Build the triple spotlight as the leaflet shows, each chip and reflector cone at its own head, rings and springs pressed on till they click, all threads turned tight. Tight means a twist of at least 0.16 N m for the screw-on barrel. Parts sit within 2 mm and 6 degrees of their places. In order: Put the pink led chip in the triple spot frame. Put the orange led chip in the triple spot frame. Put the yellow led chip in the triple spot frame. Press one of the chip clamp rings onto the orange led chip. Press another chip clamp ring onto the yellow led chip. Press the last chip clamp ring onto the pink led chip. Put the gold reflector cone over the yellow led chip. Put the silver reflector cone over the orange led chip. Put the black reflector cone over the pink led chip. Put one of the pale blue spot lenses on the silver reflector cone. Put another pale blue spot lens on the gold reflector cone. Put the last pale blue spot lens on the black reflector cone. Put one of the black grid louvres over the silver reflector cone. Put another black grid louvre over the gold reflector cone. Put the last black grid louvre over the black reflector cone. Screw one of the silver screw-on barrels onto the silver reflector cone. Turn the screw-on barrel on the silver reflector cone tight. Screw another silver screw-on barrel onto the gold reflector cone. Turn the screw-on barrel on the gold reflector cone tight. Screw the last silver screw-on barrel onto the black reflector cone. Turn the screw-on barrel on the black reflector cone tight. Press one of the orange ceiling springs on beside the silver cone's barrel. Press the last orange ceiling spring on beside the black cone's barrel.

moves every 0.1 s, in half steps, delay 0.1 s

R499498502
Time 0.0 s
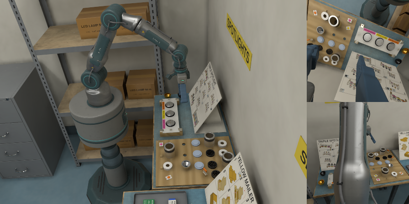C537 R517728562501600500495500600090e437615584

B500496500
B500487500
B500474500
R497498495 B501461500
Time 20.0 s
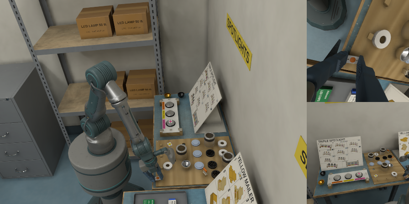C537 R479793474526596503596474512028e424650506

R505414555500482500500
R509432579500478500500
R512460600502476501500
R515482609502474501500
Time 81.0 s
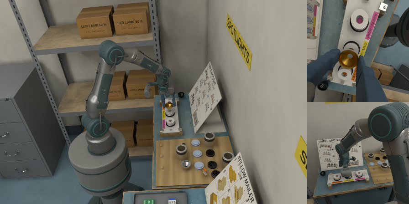C537 R492775599500600500400500501048e430651559

hold
hold
hold
R500500497
R501504498
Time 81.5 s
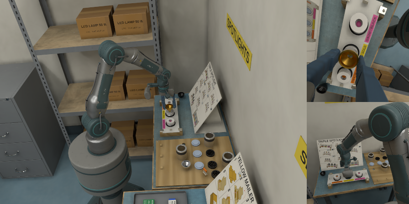C537 R492776598500600499400500501048e430651558

R501508498
R498512499
R498512499
R498508499
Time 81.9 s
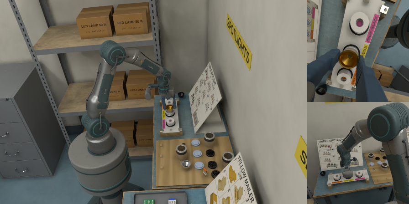C537 R492778598500600499400500501048e432652559

R498504499
R497502497500500500510
R497500497500500500509
hold
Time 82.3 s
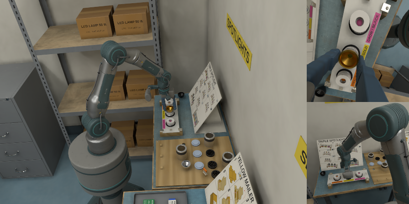C537 R492780598500600499400500501050e433652559

hold
hold
hold
R497480497
R495462496
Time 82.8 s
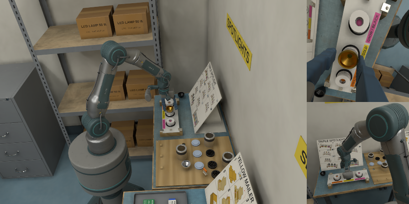C537 R492780598500600499400500501057e433652559

R498454483
R503458464500500500503
R510470433
R511482409
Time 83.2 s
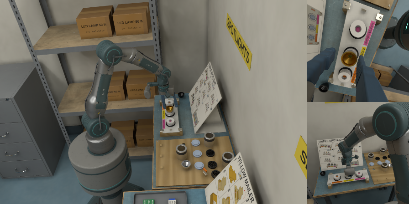C537 R492772593500600500400500501061e428650555

R513492395
R513496395
R514498393
R514498393
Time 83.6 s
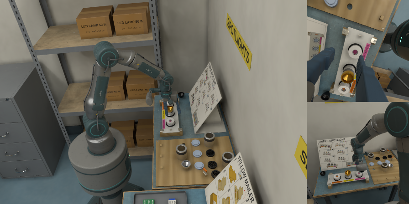C537 R495770572500600500400500501060e426647547

R514498393500502500500
R514500393
R515500394
R515498394
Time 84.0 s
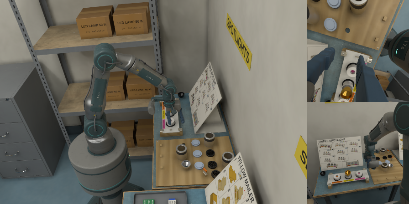C537 R499770550499600501400499502060e426646539

R515498394
R514498393
R514500393
R515498394
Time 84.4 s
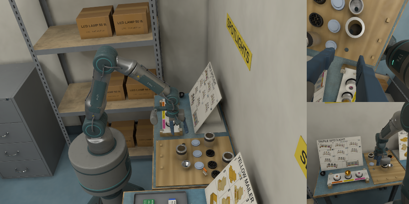C537 R502770528500600501400499502060e428647533

R515498394
R514502396
R515516399
R514534406498500499500
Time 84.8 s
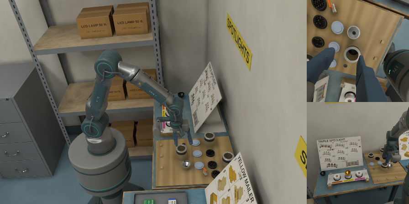C537 R505771506500600501400500502060e431649525

R510554426
R506566451
R502560476
R499544492
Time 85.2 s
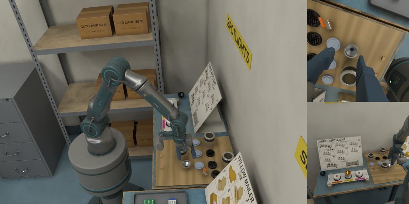C537 R508783493500600501400500502060e440654517

R497522500
hold
hold
hold
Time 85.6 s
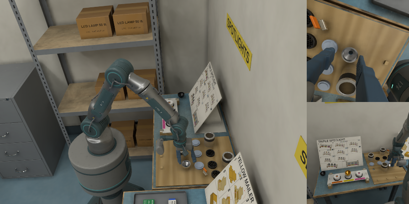C537 R507787492500600500400500502060e444656515

hold
hold
R499498504
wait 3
R496508499
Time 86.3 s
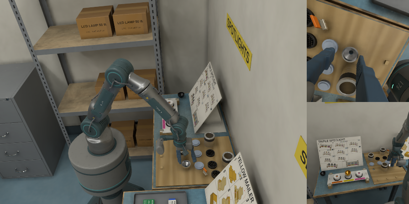C537 R508787492500600500400500502060e444656516

R494518498
R496526499
R498526499
R500522500
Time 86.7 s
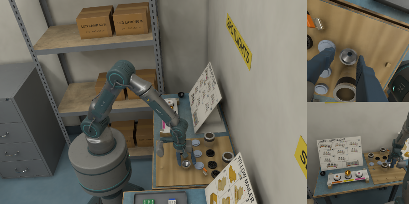C537 R507791492500600500400500502060e445657515

R500514500
R500504503
hold
hold
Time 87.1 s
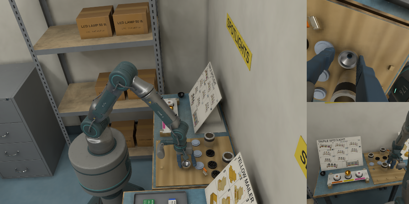C537 R508794492500600500400500502060e448659514

R499496502500500500484
hold
hold
hold
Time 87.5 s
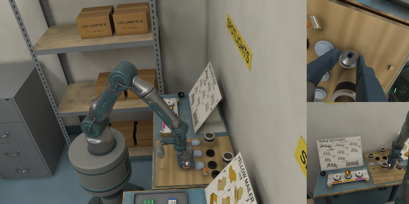C537 R508794492500600500400500502049e448659514

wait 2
R497476500
R497452503
R498422509
R498408519
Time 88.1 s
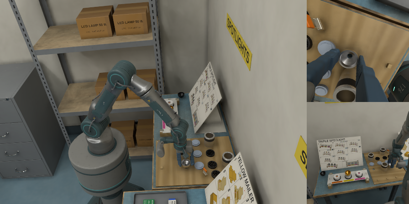C537 R508790492500600500400500502049e445657515

R496406537
R491416559
R488440582
R486466597
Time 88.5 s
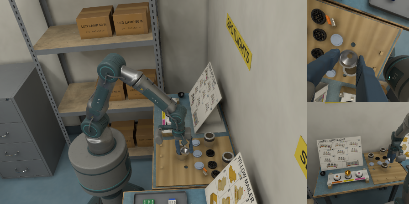C537 R507772499500600500400500502049e434650521

R487486605
R485496608
R484498610
R484500610
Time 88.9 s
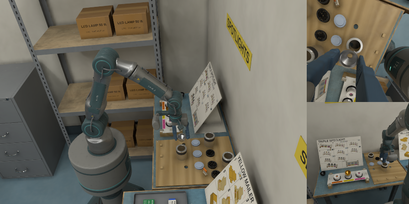C537 R504767520500600499400500502049e428647530

R486498610
R488500608
R488500608
R485500608
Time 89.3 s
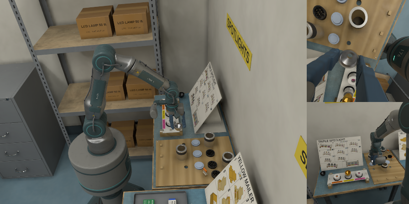C537 R502767542500600499400500502049e426646536

R485500608
R485498608
R488500608502500501500
R488500608
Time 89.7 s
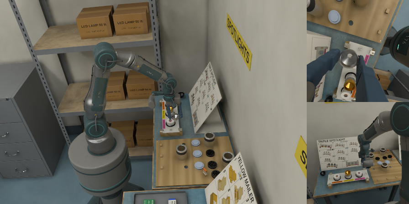C537 R499767565500600499400500502049e425647543

R486500610
R485500608
R486500607
R486500607
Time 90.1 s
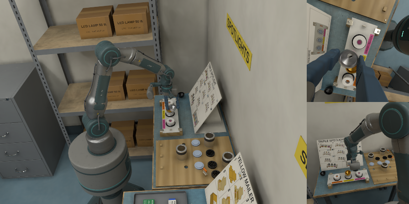C537 R496767587500600499400500502049e427648552

R486502607
R486506607
R488518598
R489530581
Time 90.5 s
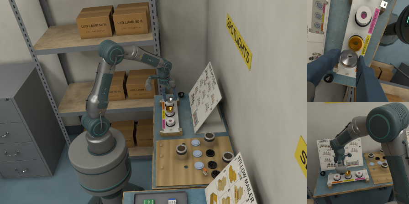C537 R494768609499600499400500502049e430652562

R491536552
R496532525
R499520507
hold
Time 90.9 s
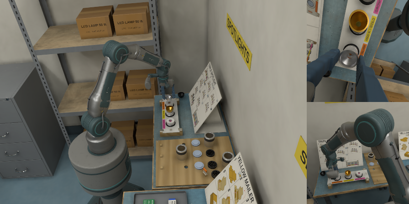C537 R492775622499600500400499502049e434656570

hold
hold
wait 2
R498496496
hold
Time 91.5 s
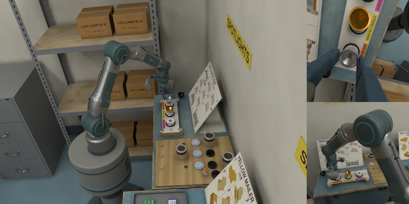C537 R492776622499600500400499502049e434657570

R498496496
hold
hold
R500502497
R500506497
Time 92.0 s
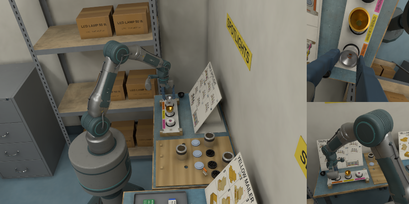C537 R492776622499600500400499502049e434657570

R498508499
R498510499
R497510497
R497510497
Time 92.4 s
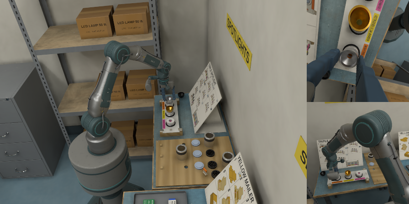C537 R492778622499600500400499502049e435657571

R497506497
R498502499500500500510
R498498499500500500508
hold
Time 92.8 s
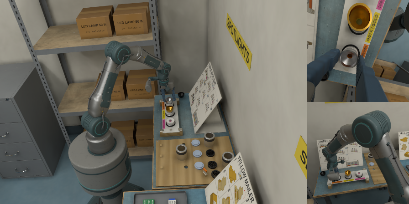C537 R492780622499600500400499502051e436658571

hold
hold
hold
hold
hold
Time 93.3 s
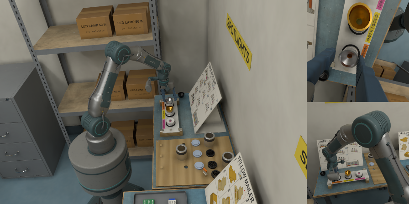C537 R492780622499600500400499502057e436658571

hold
hold
R497480497
R497464495
R507454485500506500500
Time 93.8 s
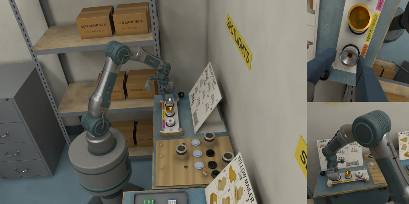C537 R492777622499600500400499502057e435658571

R521458471500514500503
R535472456500524500500
R543484450500532500500
R543492450500538500500
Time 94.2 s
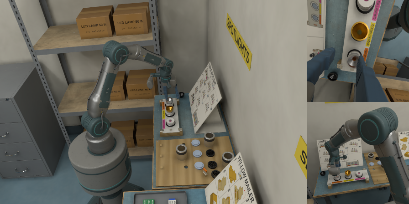C537 R497771615499600501401499514060e434655566

R541496459498538499500
R540498479498538499500
R543498501498536499500
R537498522498536499500
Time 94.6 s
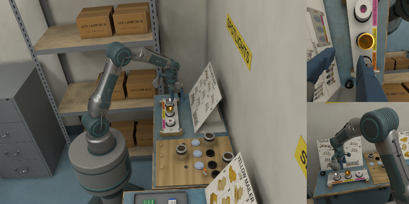C537 R507770609499600501409499541060e438656564

R526498538500538497500
R515498548500538497500
R511498550501536498500
R510498552500536500500
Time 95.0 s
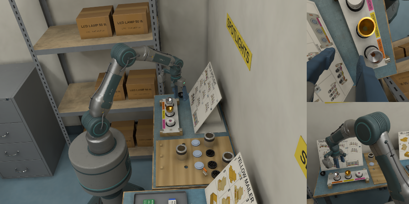C537 R512770617500600500423500564060e443661568

R509498556500538500500
R510496564501538498500
R508496573501534498500
R508498586501526498500
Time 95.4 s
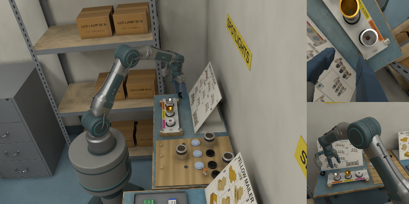C537 R514770630500600500443500582060e446666575

R510502600500514500500
R511514604
R510532596501502498500
R506554572
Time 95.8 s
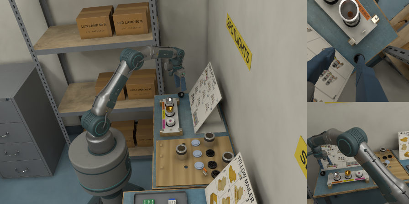C537 R517773651499600499451501587060e450677587

R504568547
R502562522503498500500
R501544508
R498520499
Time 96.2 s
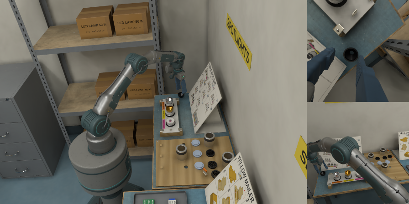C537 R518785660500600500451500587060e454690596

hold
hold
R498496499
R498498499
R499508502
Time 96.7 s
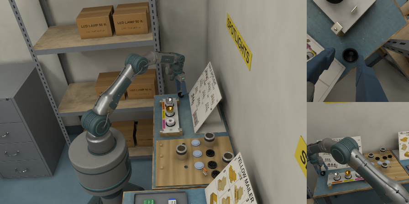C537 R518787660500600500451500587060e455690596

R497518503
R497526503
R497526500
R500522497
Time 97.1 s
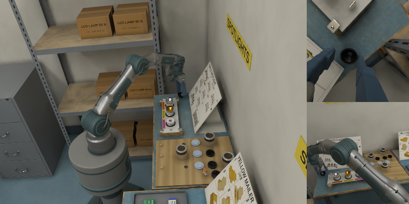C537 R518791661500600500451500587060e455693597

R499512494
hold
hold
R498496499
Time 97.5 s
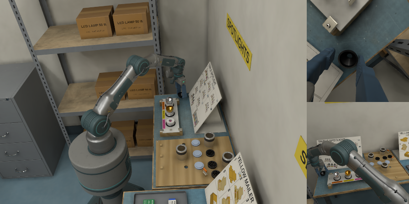C537 R518795660500600500451500587060e456694597

R498498499500500500485
hold
hold
hold
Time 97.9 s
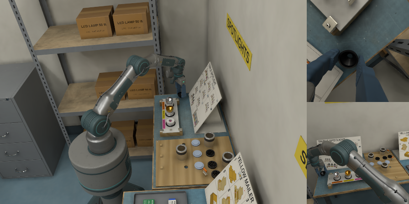C537 R518795660500600500451500587049e456694598

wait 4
R498474499
R498450496
R498422490
R495410481
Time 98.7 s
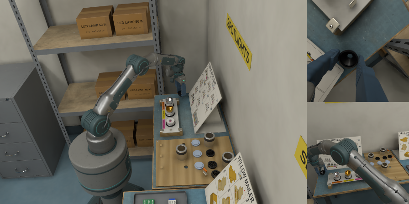C537 R518790660500600500451500587049e455692597

R493404464
R489412443
R485438419
R482462404
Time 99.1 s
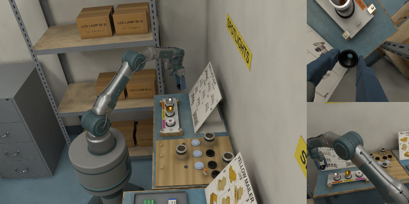C537 R517772653500600501451500587049e451680590

R480484394
R480492391
R477496392
R474496395
